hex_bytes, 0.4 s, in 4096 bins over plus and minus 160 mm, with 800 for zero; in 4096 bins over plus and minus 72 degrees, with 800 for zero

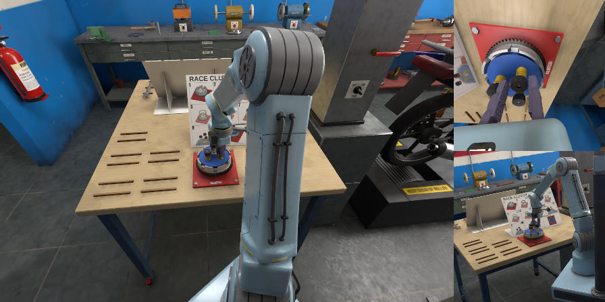R -17 503 553, 0 100 1, 41 1 -91, 35. Head -40 42. Camera 611, 0 67 74, 100 0 0

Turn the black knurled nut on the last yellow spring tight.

86E7CE7FF806803403851800800
